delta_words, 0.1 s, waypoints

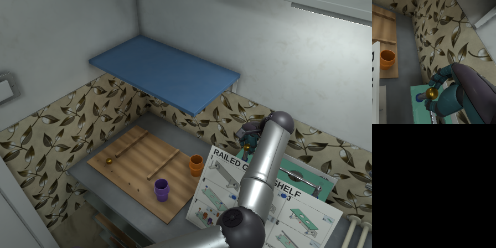R 221 756 701, 0 100 0, -25 0 97, 28, tips 15 26 125, 24 68 125, 7 68 125, -10 40 66, -21 39 59. Base. Camera 1834, 0 68 74, 100 0 0

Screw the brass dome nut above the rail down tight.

R right 13 up 2 away 13 cw 1 open 1t500500500i500500500m500500500r500500500l500500499 B500500500
